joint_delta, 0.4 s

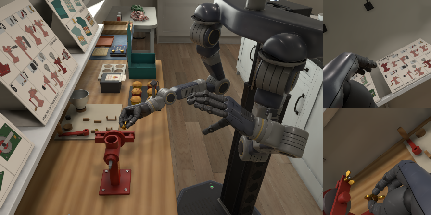R joints -14 -21 5 110 16 -14 75, 470 -105 144, 62 76 -21, 75 -65 -14, 3, tips 15 34 124, 16 58 125, 7 45 63, -10 43 56, -22 42 51. L joints 31 1 34 130 108 -90 -45, 343 233 381, 71 -58 -40, -34 21 -92, 96, tips 15 12 123, 21 -106 124, 4 -106 125, -13 -107 122, -28 -104 102. Torso joints 608. Base. Camera 670 742 781, -33 -78 -54, -93 37 2

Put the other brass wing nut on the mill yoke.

R136445736443685685463497t502516495i503484494m500500500r500500500l500500500
